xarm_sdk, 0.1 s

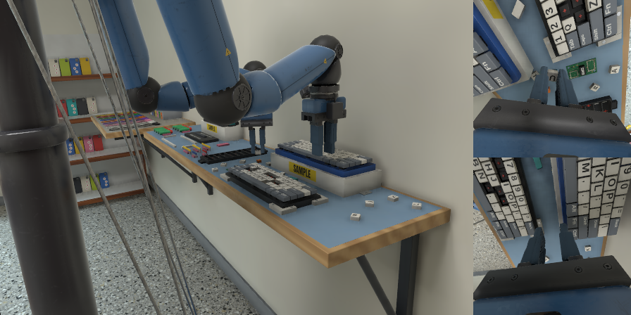R 483 -91 110, 0 0 -100, 100 2 0, 27. L 455 173 65, 0 0 -100, -85 53 0, 18. Base. Camera -61 -722 319, 43 87 -26, 89 -45 -6
right.set_servo_cartesian([482.9, -91.4, 110.0, -179.8, 0.0, 91.3])
right.set_gripper_position(247)
left.set_servo_cartesian([454.5, 173.3, 65.1, -179.9, 0.3, -122.2])
left.set_gripper_position(158)
base.move(0.0, 0.0, 0.0)

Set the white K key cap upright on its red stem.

right.set_servo_cartesian([509.3, -133.4, 107.8, -179.9, 0.2, 91.8])
left.set_servo_cartesian([436.1, 126.4, 64.6, -179.7, 0.1, -138.1])
left.set_gripper_position(122)
base.move(0.1, 0.0, 0.0)
